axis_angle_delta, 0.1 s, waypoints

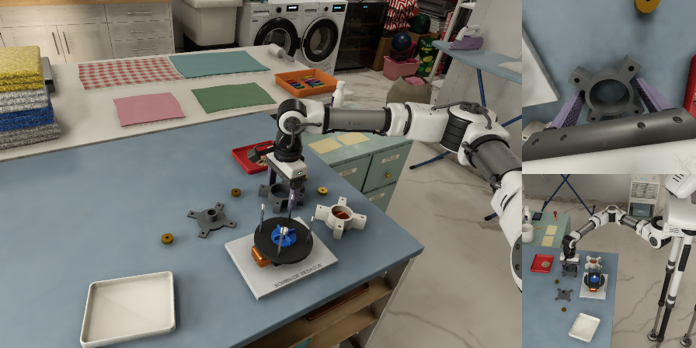R 750 88 18, 0 0 -100, 100 6 0, 88. Base. Camera 189 476 582, 70 -40 -60, -45 -89 7

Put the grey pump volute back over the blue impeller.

position: 0.0 0.0 0.1; rotation: 0.08 -0.18 -0.98 0.5; gripper: 4.9
base: 0.0 0.0 0.0
